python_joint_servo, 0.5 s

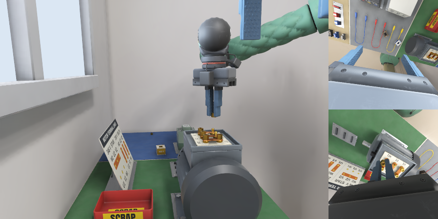R joints 65 40 -76 117 71 -96 -146, 655 -92 268, 0 -1 -100, -64 77 0, 12. L joints 81 60 -76 110 88 -97 49, 735 351 431, 0 0 -100, 0 -100 0, 110. Torso joints 870. Base. Camera 861 558 389, -10 -98 -16, -99 11 -3
right.servo_j([1.132, 0.694, -1.331, 2.041, 1.244, -1.679, -2.542])
right.gripper.move(0.012)
left.servo_j([1.412, 1.054, -1.318, 1.915, 1.530, -1.700, 0.847])
left.gripper.move(0.110)
torso.move(0.870)
base.move(0.000, 0.000, 0.000)

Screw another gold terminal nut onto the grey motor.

right.servo_j([1.128, 0.593, -1.359, 1.973, 1.207, -1.664, -2.566])
right.gripper.move(0.000)
left.servo_j([1.413, 1.053, -1.318, 1.917, 1.530, -1.701, 0.851])
base.move(0.000, 0.000, 0.001)
